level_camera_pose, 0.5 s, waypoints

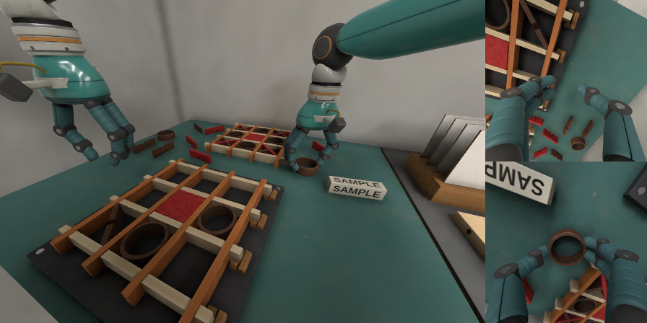R 159 214 367, -1 100 0, -99 -1 -14, 49, tips 0 -33 145, 12 33 146, -12 34 146. L -243 139 268, -1 100 1, -99 -1 11, 33, tips 0 25 145, 12 -25 147, -12 -25 147. Base. Head 10 30. Camera 1059, 0 50 87, 100 0 0
R540553342499600500401499486049t500500500i500500500m500500500 L439535317499600501401499511033t500500500i500500500m500500500 B500500500 E500500

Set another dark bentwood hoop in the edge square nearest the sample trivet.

R526542336498600500401498485034t500535486i500471491m500471491
